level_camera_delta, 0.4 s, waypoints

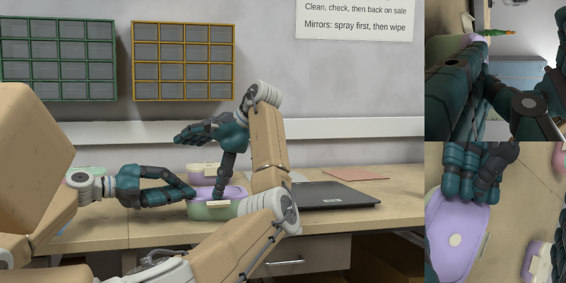R -25 207 1133, -57 71 41, -41 -68 61, 156, tips 0 -103 177, 43 93 184, 14 93 184, -14 93 184, -43 93 184. L -93 262 1120, 94 3 34, 2 -100 1, 0, tips 0 -10 181, 43 -19 197, 14 -20 197, -14 -19 197, -43 -19 197. Camera 1245, 0 13 99, 100 0 0

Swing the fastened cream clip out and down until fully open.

R506512488500499499500t500509504i500500500m500500500r500500500l500500500 L500521502500500503500t500471479i500505499m500506499r500505499l500516496
